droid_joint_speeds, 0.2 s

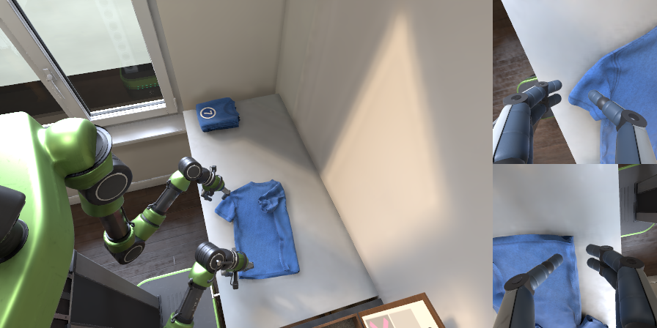R joints -50 -5 117 -35 -87 -128, 376 25 847, 4 -1 -100, -99 13 -4, 35, tips 0 -27 145, 12 25 147, -12 26 147. L joints 35 -18 132 33 -86 132, 360 338 865, 4 -1 -100, 94 -32 4, 39, tips 0 29 146, 12 -28 147, -12 -28 147. Torso joints 609. Base. Camera 342 -212 1925, 15 54 -83, 97 -25 1

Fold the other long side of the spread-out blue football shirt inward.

[-0.04, 0.00, -0.02, -0.05, 0.02, 0.04, 0.73, 0.000, 0.000, 0.000, 0.000, 0.000, 0.000, 0.000, 0.000, 0.000, -0.27, -0.25, 0.10, -0.33, 0.50, 0.53, 0.69, 0.000, 0.000, 0.000, 0.000, 0.000, 0.000, 0.000, 0.000, 0.000, 0.000, 0.000, 0.000, 0.00]
